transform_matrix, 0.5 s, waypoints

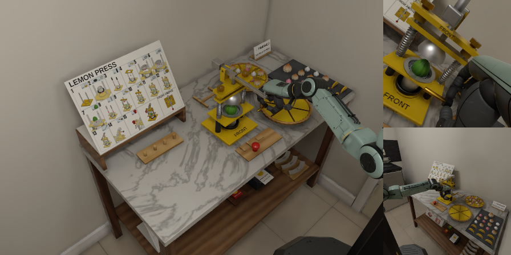R 333 -468 149, 15 -18 -97, 63 -74 23, 6, tips 22 38 128, 24 72 130, 8 54 76, -13 52 67. Base. Camera 604 616 1116, 2 -70 -71, -100 -2 -1
matrix: 0.760 0.632 0.151 0.333 0.649 -0.740 -0.177 -0.468 0.000 0.233 -0.973 0.149; gripper: 0.006; thumb: 0.022 0.038 0.128; index: 0.024 0.072 0.130; middle: 0.008 0.054 0.076; ring: -0.013 0.052 0.067
base: 0.000 0.000 0.000

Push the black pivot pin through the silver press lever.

matrix: 0.755 0.628 0.186 0.383 0.655 -0.723 -0.218 -0.534 -0.003 0.287 -0.958 0.261; gripper: 0.000; thumb: 0.023 0.044 0.126; index: 0.025 0.066 0.127; middle: 0.008 0.054 0.075
